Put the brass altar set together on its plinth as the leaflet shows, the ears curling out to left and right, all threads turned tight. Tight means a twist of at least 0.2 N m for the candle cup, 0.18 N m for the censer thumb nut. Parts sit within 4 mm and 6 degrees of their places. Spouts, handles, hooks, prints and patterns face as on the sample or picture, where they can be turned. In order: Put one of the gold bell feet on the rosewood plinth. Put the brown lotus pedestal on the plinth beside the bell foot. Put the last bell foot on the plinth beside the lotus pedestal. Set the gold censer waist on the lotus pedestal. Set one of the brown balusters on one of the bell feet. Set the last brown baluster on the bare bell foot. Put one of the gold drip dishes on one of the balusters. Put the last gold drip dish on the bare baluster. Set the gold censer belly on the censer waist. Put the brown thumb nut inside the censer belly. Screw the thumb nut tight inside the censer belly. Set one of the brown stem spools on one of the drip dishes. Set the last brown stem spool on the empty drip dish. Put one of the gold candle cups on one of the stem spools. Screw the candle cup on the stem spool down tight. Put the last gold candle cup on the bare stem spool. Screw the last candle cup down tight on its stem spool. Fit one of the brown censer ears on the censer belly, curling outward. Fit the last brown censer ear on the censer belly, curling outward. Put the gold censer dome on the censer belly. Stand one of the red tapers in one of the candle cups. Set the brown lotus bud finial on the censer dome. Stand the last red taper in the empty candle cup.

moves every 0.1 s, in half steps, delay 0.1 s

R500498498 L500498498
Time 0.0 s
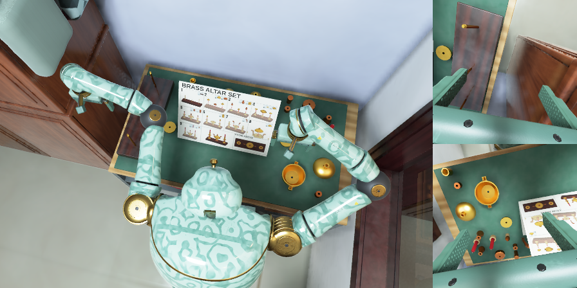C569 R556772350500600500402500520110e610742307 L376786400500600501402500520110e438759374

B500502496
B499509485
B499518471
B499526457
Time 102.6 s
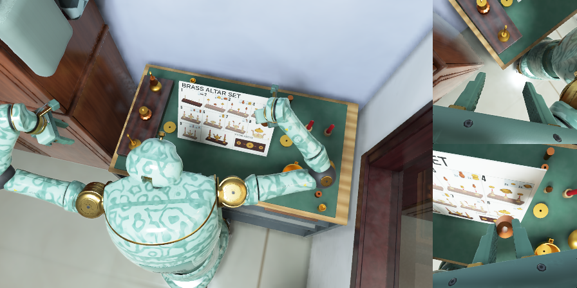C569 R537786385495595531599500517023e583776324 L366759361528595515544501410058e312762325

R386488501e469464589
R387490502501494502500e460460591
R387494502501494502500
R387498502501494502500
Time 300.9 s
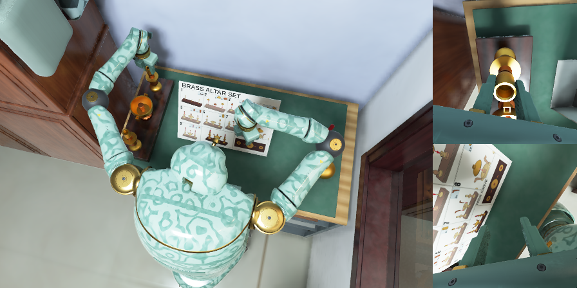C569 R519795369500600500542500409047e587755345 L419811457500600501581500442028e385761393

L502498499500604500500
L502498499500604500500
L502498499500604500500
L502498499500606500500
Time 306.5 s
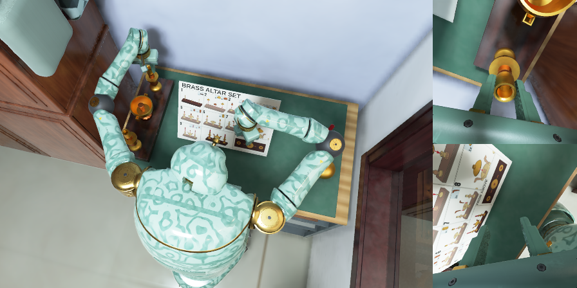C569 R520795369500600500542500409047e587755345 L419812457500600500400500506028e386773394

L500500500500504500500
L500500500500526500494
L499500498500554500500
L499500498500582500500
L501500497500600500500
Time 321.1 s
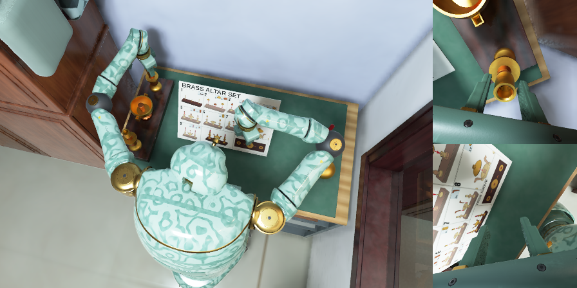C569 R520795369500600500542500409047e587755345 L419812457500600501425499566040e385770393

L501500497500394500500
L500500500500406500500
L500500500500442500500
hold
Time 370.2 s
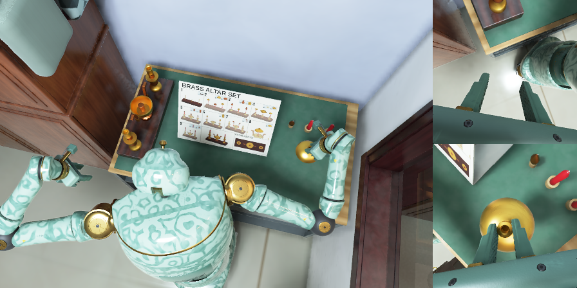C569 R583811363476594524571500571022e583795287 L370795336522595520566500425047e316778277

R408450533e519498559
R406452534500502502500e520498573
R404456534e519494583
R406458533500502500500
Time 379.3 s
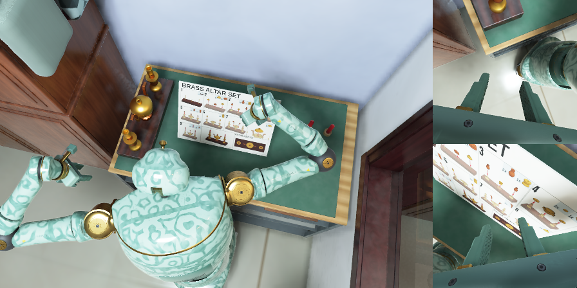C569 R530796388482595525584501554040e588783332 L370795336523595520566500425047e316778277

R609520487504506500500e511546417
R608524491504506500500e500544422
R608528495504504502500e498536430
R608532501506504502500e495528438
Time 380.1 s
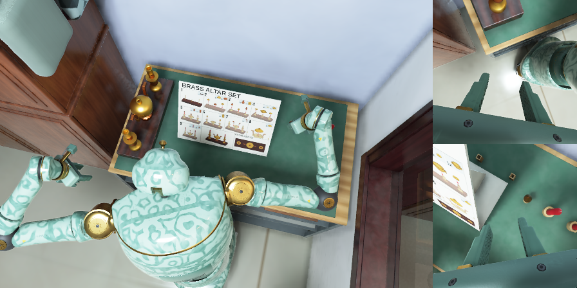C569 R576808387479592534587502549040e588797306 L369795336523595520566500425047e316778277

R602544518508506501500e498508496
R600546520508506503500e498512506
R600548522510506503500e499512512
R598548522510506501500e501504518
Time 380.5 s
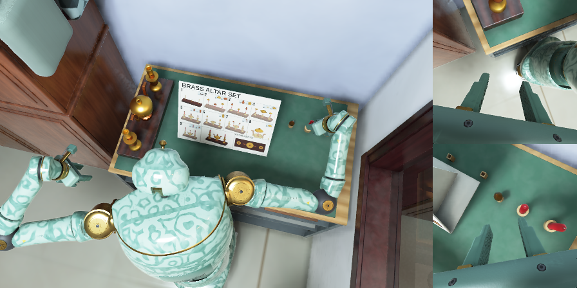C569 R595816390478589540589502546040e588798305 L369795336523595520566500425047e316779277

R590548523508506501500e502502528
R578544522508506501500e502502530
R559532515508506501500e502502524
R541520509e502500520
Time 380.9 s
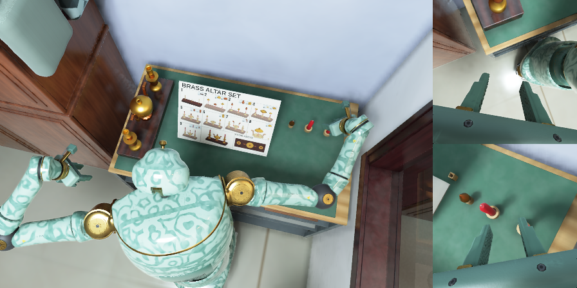C569 R614826395477586546590501543040e588799311 L370795336523595520566500425047e316778277

R521508506
hold
R502500500
hold
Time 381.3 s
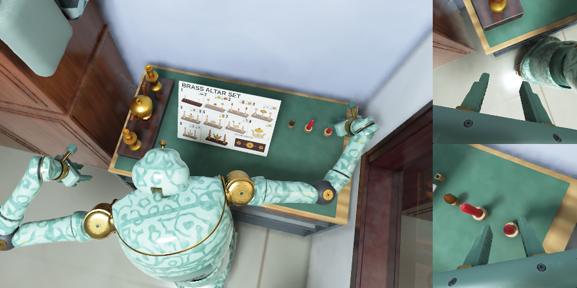C569 R619829397478585548591501541040e588798314 L370795336522595520566500425047e316778277

R500502500502500500496
R500512502
R500526502
R500538502
R500542500
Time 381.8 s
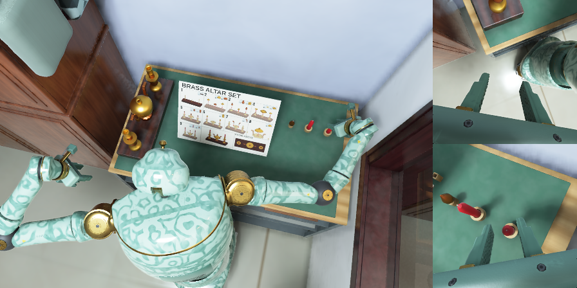C569 R619832397478584549591500541036e588800313 L370795336522595520566500425047e316778277

R502540500
R500534500
R500526500e496516502
R500520498
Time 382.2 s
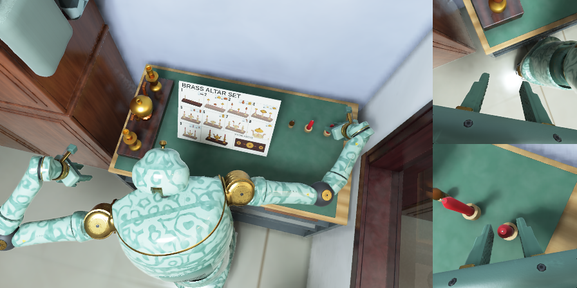C569 R619842398478584549591500541036e587803313 L370795336522595520566500425047e316778277

R500510498
hold
hold
R500500500500500500474
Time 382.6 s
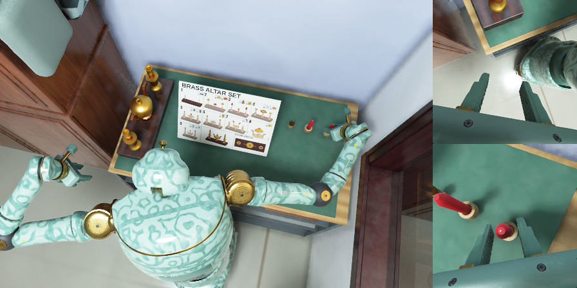C569 R619844397478584549591500541036e587804313 L370795336522595520566500425047e316778277

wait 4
R500498498500500500493
hold
hold
R500486500
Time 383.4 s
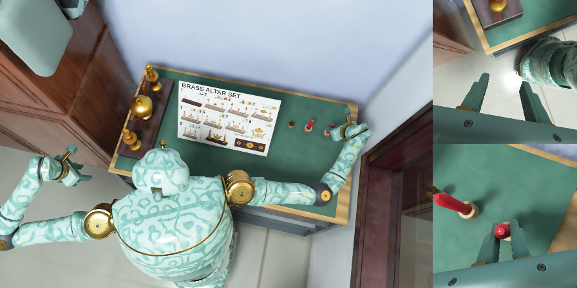C569 R619844397478584549591500541017e587804313 L370795336522595520566500425047e316778277

R500470500500500498500
R498458500
R496448500
R486432505e504482504
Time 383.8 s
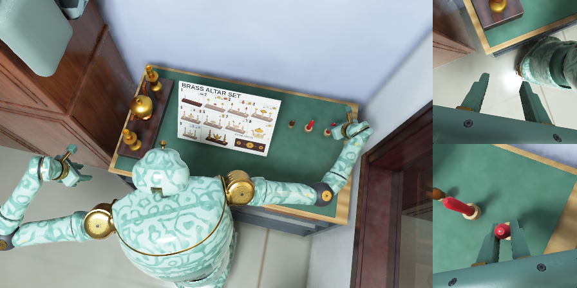C569 R619838397479584549591499541017e588802313 L370795336522595520566500425047e316778277

R475418510500498500500e505480508
R459412515500496502500e505476512
R445414520500496502500e505474512
R434418523500496500500e503480514
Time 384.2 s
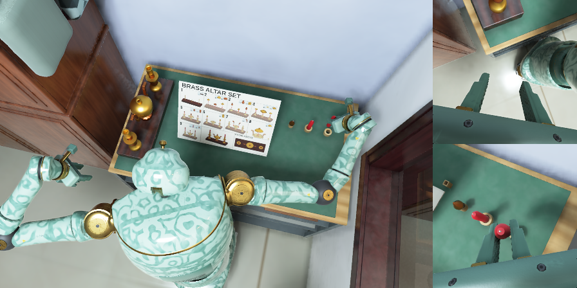C569 R614822400478584549591500542017e589797314 L370795336522595520566500425047e316778277

R428424526500494500500e502486520
R426428526500494500500
R424432526500494500500
R418434527500494502500
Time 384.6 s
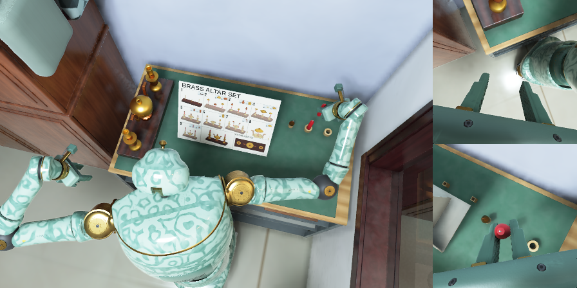C569 R596803406476585548589499546017e589791320 L370795336522595520566500425047e316778277

R416438527500494502500
R414444529500494500500
R410448529
R408454527500496500500
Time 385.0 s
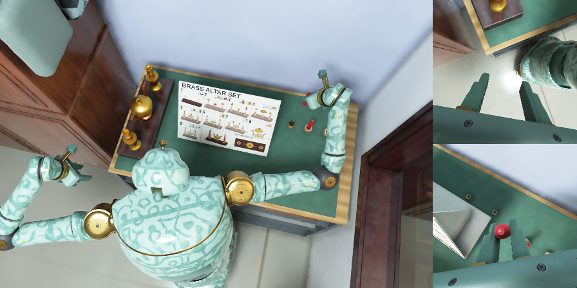C569 R580792411474585547587499549017e589787326 L370795336522595520566500425047e316778277

R406460528500494500500
R404466530500494502500
R402470530500496502500
R400474530500496500500
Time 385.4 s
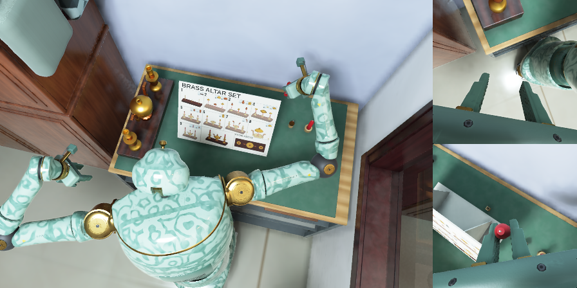C569 R557782418473585545585500552017e586779339 L370795336522595520566500425047e316778277

R400480530500496500500
R400486532500496502500e474464550
R400488532500496502500e470462551
R400490532502496500500e466462553
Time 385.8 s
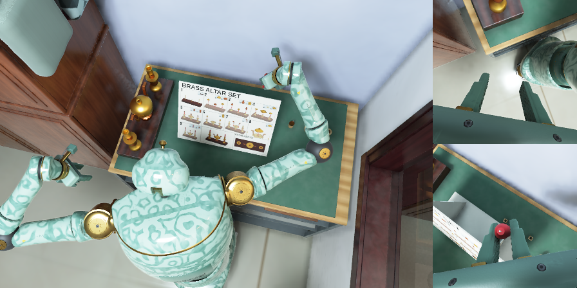C569 R535778425471585544584500555017e581771351 L370795336522595520566500425047e316778277

R398496534e462470555
R398498534500498500500
R400500532
R400502532500498502500
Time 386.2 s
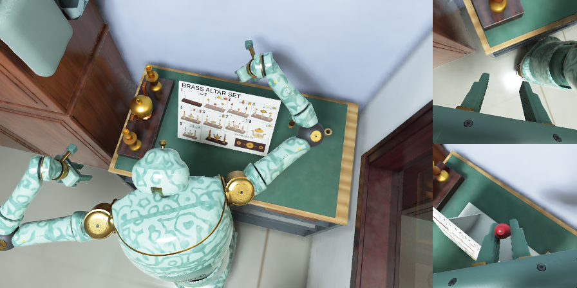C569 R515778431471586543583500556016e574766361 L370795336522595520566500425047e316778277

R400504532
R400504532502498500500
R400506534502498500500
R400508534
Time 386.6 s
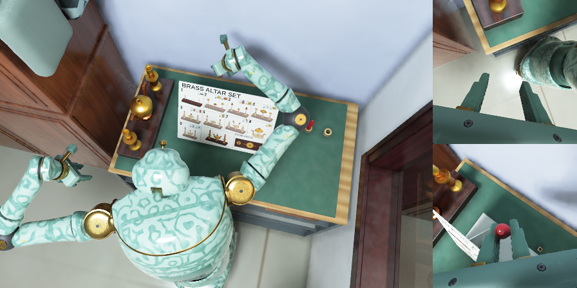C569 R490779439471586542582500557016e557761376 L370795336522595520566500425047e316778277

R400510532
R400512530
R400512530
R400512530
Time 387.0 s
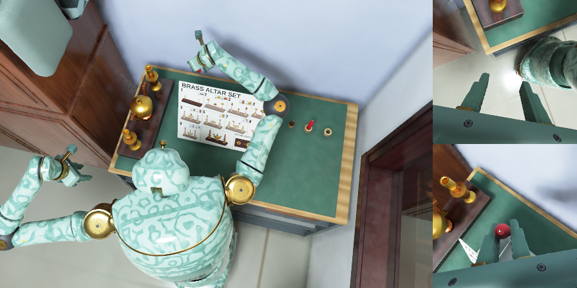C569 R471781445470586542582500557016e543759384 L370795336522595520566500425047e316778277

R400514530
R400516528
R400518528
R400518526
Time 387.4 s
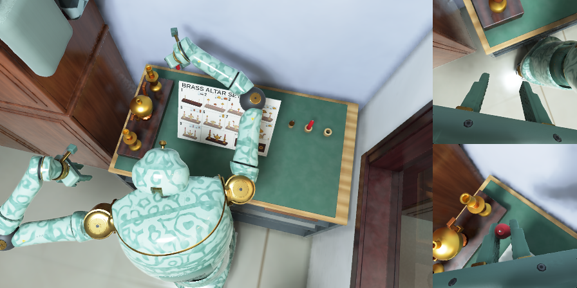C569 R448785451470586542582500557016e523759390 L369795336522595520566500425047e316778277

R401520522502502502500
R409518519504502502500
R421516516504502502500
R443514511
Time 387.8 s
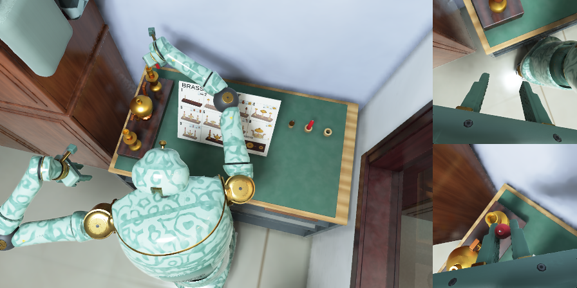C569 R427789456470585542582500557016e499761390 L369795336522595520566500425047e316778277

R462508507
R484502505
hold
hold
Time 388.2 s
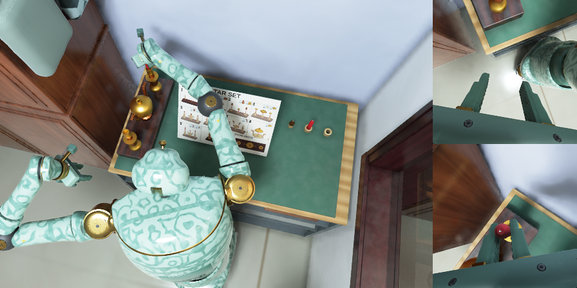C569 R417792458470585543583500556016e487763388 L369795336522595520566500425047e316778277

hold
hold
R502500498502500500500
R502502498
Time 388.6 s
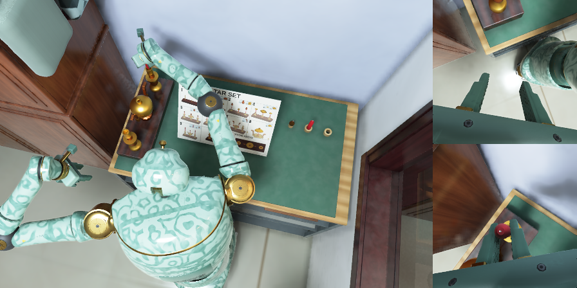C569 R418792458470585544583500556016e488763388 L369795336523595520566500425047e316778277

R500506500
R500508500
R500510498
R502510498
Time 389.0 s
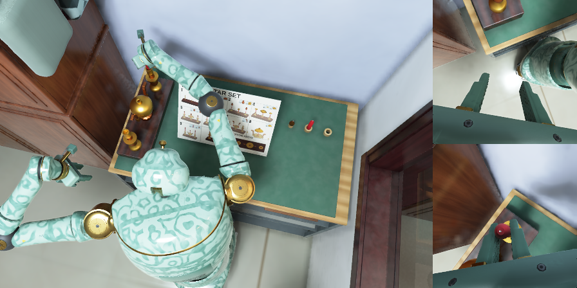C569 R417794458470585544583500556016e489764389 L369795336523595520566500425047e316778277

R502508498
R502508500
R502510500
R500514500
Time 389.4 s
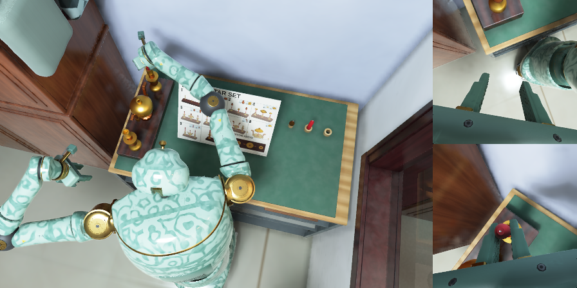C569 R418795458470584545583500556016e490765389 L369795336523595520566500425047e316778277

R500516500
R500518500
R502520500
R502520500
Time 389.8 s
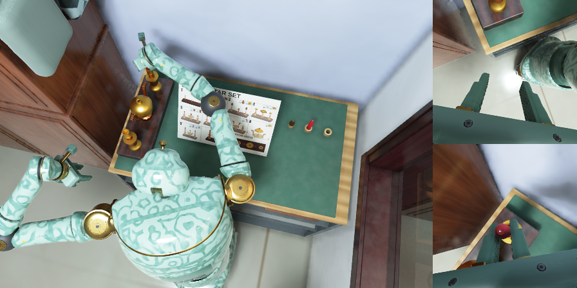C569 R418797457470584545583500556016e490765389 L369795336522595520566500425047e316778277

R500520502
R500518502
R500518502
R500520502
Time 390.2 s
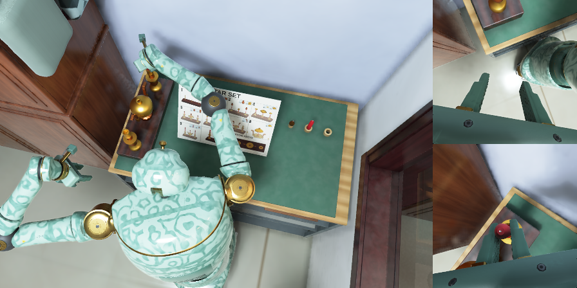C569 R417799458470584545583500556016e491767390 L369795336522595520566500425047e316778277

R498524502
R498528504
R498534504
R498538506
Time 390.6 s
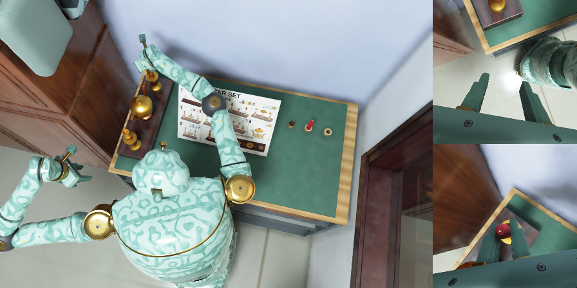C569 R418799457469584545583500556016e491767390 L370795335522595520566500425047e316778277

R498542506
hold
R496542506496502498500
R498506506498500500500 L498502506
R498506504498500498500
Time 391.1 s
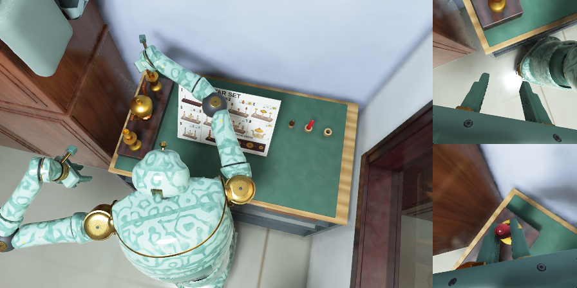C569 R418799457469583546583500556016e491767390 L370795335522595520566500425047e316778277

hold
hold
hold
hold
